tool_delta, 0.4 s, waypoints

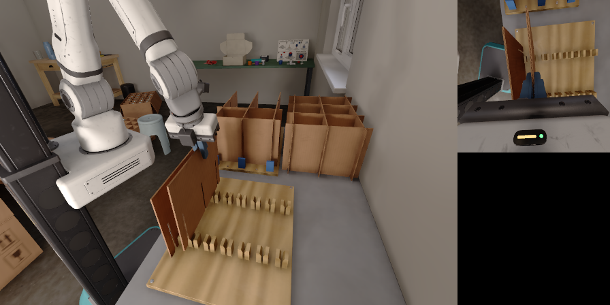R -85 288 482, 9 95 31, 96 0 -27, 3. Base. Camera 502, -3 52 86, 100 6 0

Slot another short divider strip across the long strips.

R562498364500500500497 B500500500
